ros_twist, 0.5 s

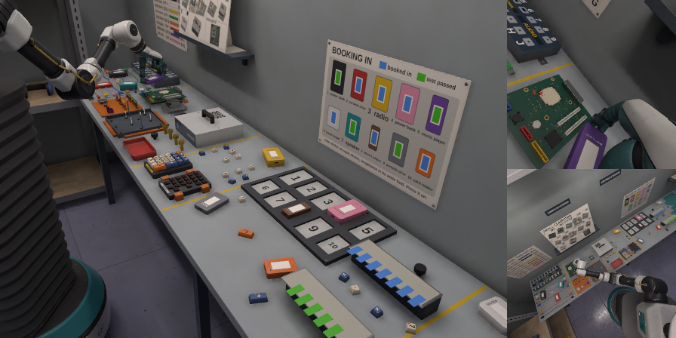R 595 -363 134, 0 0 -100, 86 -50 0, 84, tips 15 -3 126, 23 96 127, 6 95 125, -10 43 56, -22 42 51. Base. Camera -990 -1005 634, 86 12 -49, 14 -99 1

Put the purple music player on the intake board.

twist: {linear: {x: 0.000, y: 0.000, z: 0.000}, angular: {x: 0.00, y: 0.00, z: 0.00}}
gripper: {position: 0.069}
thumb: {thumb_x: 0.000, thumb_y: 0.000, thumb_z: 0.000}
index: {index_x: 0.000, index_y: 0.000, index_z: 0.000}
middle: {middle_x: 0.000, middle_y: 0.000, middle_z: 0.000}
ring: {ring_x: 0.000, ring_y: 0.000, ring_z: 0.000}
little: {little_x: 0.000, little_y: 0.000, little_z: 0.000}
cmd_vel: {linear: {x: -0.160, y: -0.151}, angular: {z: -0.107}}
